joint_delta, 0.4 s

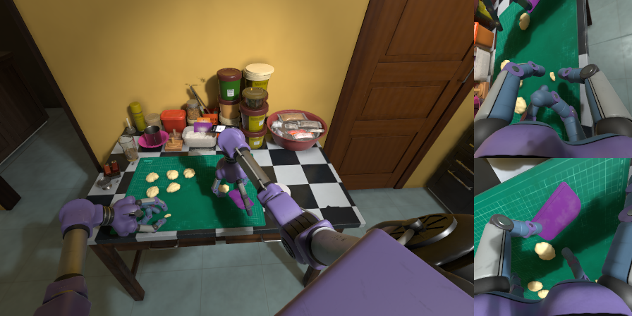R joints 29 16 72 59 -126 -44, 638 -400 39, 0 1 -100, 10 99 1, 64, tips 0 -42 174, 146 0 157, 0 42 173, -145 0 159. L joints 39 -12 43 68 -92 29, 689 -95 43, 3 -77 -64, -100 -4 0, 36, tips 0 27 179, 35 0 179, 0 -28 179, 26 0 114. Camera 90 -48 779, 63 -43 -65, -57 -82 0

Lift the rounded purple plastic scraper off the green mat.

R495514490493523445499t500500500i500500500m500500501r498500499 L505495486493514492501t500501501i500500500m500500500r500500500
